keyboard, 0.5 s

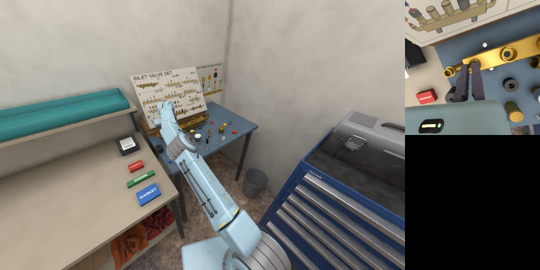R -250 525 772, -24 87 43, 87 -1 49, 7. Head -13 38. Camera 1461, 0 62 78, 100 0 0

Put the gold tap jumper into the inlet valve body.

> d4 f14 x7
